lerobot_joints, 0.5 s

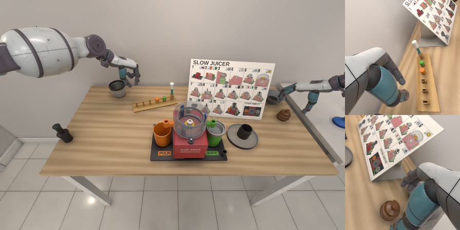R joints 71 64 -42 64 101 -65 -54, 760 -627 105, 0 2 -100, 77 64 1, 95, tips 21 0 153, 34 115 155, 9 116 155. L joints 116 45 -105 78 113 -41 -29, 866 214 163, 0 -4 -100, -63 78 -3, 5, tips 21 -40 153, 24 -76 155, 9 -54 93. Torso joints 464. Base. Head 0 48. Camera 203 0 641, 67 0 -74, 0 -100 0
{"right_j1.pos": 71.1, "right_j2.pos": 63.7, "right_j3.pos": -41.6, "right_j4.pos": 64.0, "right_j5.pos": 100.7, "right_j6.pos": -65.4, "right_j7.pos": -54.1, "right_grip.pos": 80, "right_thumb_x.pos": 21.1, "right_thumb_y.pos": 0.1, "right_thumb_z.pos": 153.3, "right_index_x.pos": 34.2, "right_index_y.pos": 115.5, "right_index_z.pos": 154.8, "right_middle_x.pos": 8.9, "right_middle_y.pos": 115.9, "right_middle_z.pos": 154.7, "left_j1.pos": 115.7, "left_j2.pos": 45.0, "left_j3.pos": -104.8, "left_j4.pos": 77.8, "left_j5.pos": 113.5, "left_j6.pos": -41.0, "left_j7.pos": -29.0, "left_grip.pos": 4, "left_thumb_x.pos": 21.3, "left_thumb_y.pos": -40.1, "left_thumb_z.pos": 152.9, "left_index_x.pos": 23.6, "left_index_y.pos": -75.8, "left_index_z.pos": 154.9, "left_middle_x.pos": 8.8, "left_middle_y.pos": -54.4, "left_middle_z.pos": 92.7, "t1.pos": 463.8, "forward.pos": 0.0, "left.pos": 0.0, "turn_left.pos": 0.0, "pan.pos": 0.0, "tilt.pos": 48.0}

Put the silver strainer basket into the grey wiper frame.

{"right_j1.pos": 71.0, "right_j2.pos": 63.6, "right_j3.pos": -41.6, "right_j4.pos": 63.8, "right_j5.pos": 100.7, "right_j6.pos": -65.4, "right_j7.pos": -54.2, "right_grip.pos": 80, "right_thumb_x.pos": 20.9, "right_thumb_y.pos": 0.2, "right_thumb_z.pos": 153.3, "right_index_x.pos": 34.2, "right_index_y.pos": 115.1, "right_index_z.pos": 154.8, "right_middle_x.pos": 8.9, "right_middle_y.pos": 116.3, "right_middle_z.pos": 154.7, "left_j1.pos": 110.6, "left_j2.pos": 40.6, "left_j3.pos": -101.8, "left_j4.pos": 57.3, "left_j5.pos": 118.9, "left_j6.pos": -44.8, "left_j7.pos": -38.6, "left_grip.pos": 4, "left_thumb_x.pos": 21.3, "left_thumb_y.pos": -39.9, "left_thumb_z.pos": 152.9, "left_index_x.pos": 23.5, "left_index_y.pos": -76.6, "left_index_z.pos": 155.0, "left_middle_x.pos": 8.8, "left_middle_y.pos": -54.4, "left_middle_z.pos": 92.5, "t1.pos": 464.9, "forward.pos": 0.1, "left.pos": 0.0, "turn_left.pos": 0.0, "pan.pos": 0.0, "tilt.pos": 47.9}
